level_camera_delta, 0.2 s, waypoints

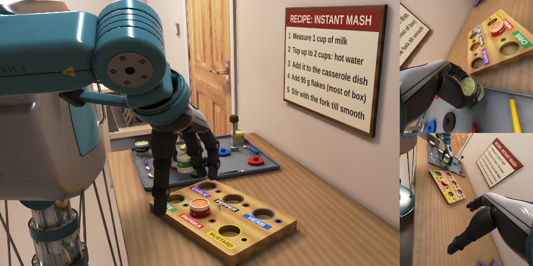R -30 227 472, 0 100 0, 48 0 88, 96, tips 15 -12 123, 21 106 124, 4 106 125. L -69 449 1131, 0 100 0, -89 0 45, 43, tips 15 -19 124, 24 -77 126, 6 -77 125. Base. Camera 530, -1 31 95, 100 5 0

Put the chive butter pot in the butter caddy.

R501501500t500500500i500500500m500500500 L528487447500485500486t501481496i499510499m500509498
